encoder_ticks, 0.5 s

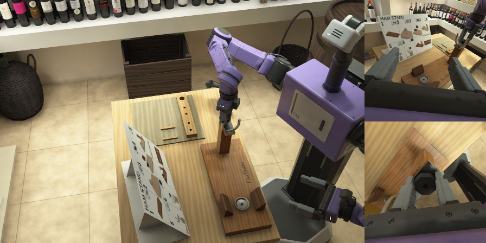R joints 122 57 83 119 -22 -124 -11, 401 -196 232, 0 0 -100, -89 -45 0, 39. L joints 150 90 47 112 -6 -59 137, 488 250 342, 39 -90 -19, -92 -40 1, 94. Torso joints 724. Camera 1109 550 1311, -38 -56 -73, -82 57 -1
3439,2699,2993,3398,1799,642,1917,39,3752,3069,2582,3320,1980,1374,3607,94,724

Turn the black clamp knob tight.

3604,2676,2811,3398,1794,758,2620,29,3751,3068,2581,3319,1981,1374,3605,94,725
